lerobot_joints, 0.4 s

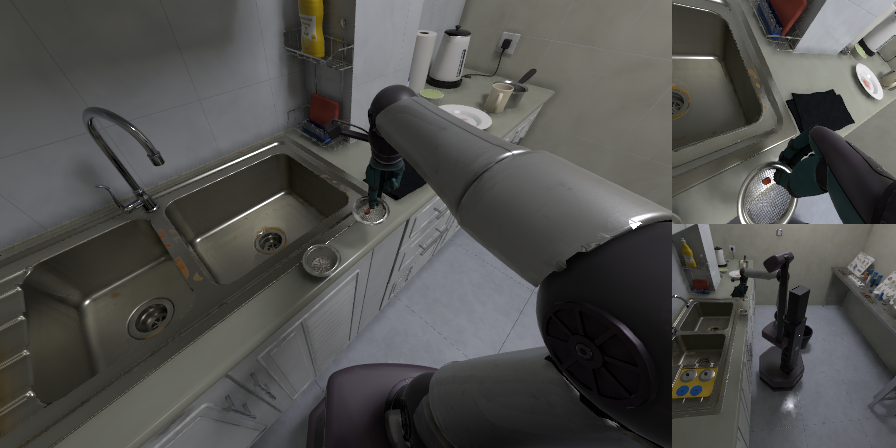R joints -4 1 10 98 -10 63 27, 455 85 933, -28 5 -96, 94 -18 -29, 0, tips 15 39 125, 21 50 121, 5 50 122, -10 40 66, -22 39 60. Torso joints 451. Base. Head 2 48. Camera 20 157 1335, 67 2 -74, 4 -100 0
{"j1.pos": -3.7, "j2.pos": 0.9, "j3.pos": 9.6, "j4.pos": 97.6, "j5.pos": -9.6, "j6.pos": 63.2, "j7.pos": 26.8, "grip.pos": 0, "thumb_x.pos": 14.9, "thumb_y.pos": 39.2, "thumb_z.pos": 124.6, "index_x.pos": 20.7, "index_y.pos": 50.4, "index_z.pos": 121.2, "middle_x.pos": 4.6, "middle_y.pos": 49.7, "middle_z.pos": 122.4, "ring_x.pos": -9.6, "ring_y.pos": 40.5, "ring_z.pos": 66.4, "little_x.pos": -21.5, "little_y.pos": 39.0, "little_z.pos": 59.9, "t1.pos": 450.7, "forward.pos": 0.0, "left.pos": 0.0, "turn_left.pos": 0.0, "pan.pos": 2.0, "tilt.pos": 48.1}

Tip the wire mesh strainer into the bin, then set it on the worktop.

{"j1.pos": -2.6, "j2.pos": 1.2, "j3.pos": 8.7, "j4.pos": 95.3, "j5.pos": -7.3, "j6.pos": 65.9, "j7.pos": 22.1, "grip.pos": 1, "thumb_x.pos": 15.2, "thumb_y.pos": 53.0, "thumb_z.pos": 119.7, "index_x.pos": 20.4, "index_y.pos": 43.0, "index_z.pos": 117.4, "middle_x.pos": 4.8, "middle_y.pos": 45.0, "middle_z.pos": 120.0, "ring_x.pos": -10.1, "ring_y.pos": 40.5, "ring_z.pos": 66.1, "little_x.pos": -20.8, "little_y.pos": 39.1, "little_z.pos": 59.7, "t1.pos": 450.7, "forward.pos": -0.1, "left.pos": 0.0, "turn_left.pos": 0.0, "pan.pos": 2.0, "tilt.pos": 48.1}
